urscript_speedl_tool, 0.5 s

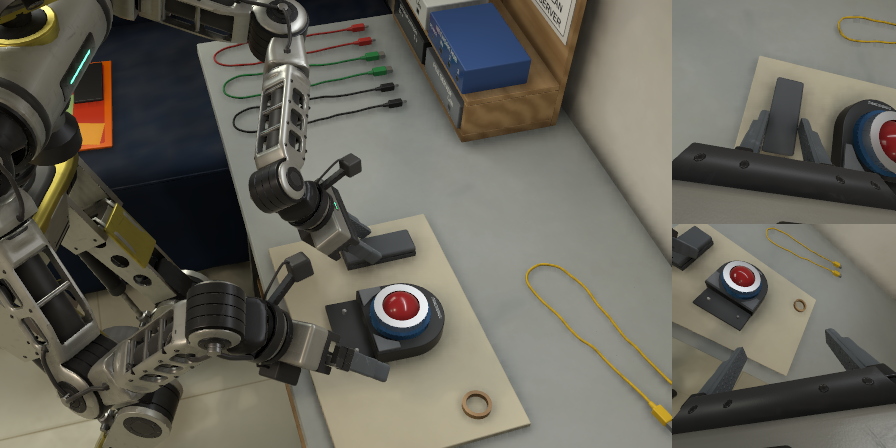R 13 906 604, 65 73 21, 70 -48 -52, 110. L 53 1017 893, 62 77 18, 28 0 -96, 42. Base. Camera 1055, 0 74 68, 100 -1 0

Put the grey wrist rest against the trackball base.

speedl(in_tool([-0.106, 0.033, -0.098, -0.30, 0.21, -0.26]), a=5) # right
rq_move(0) # right
speedl(in_tool([0.000, 0.000, 0.000, 0.00, 0.00, 0.00]), a=5) # left
rq_move(174) # left
set_base([0.000, 0.000, 0.000])
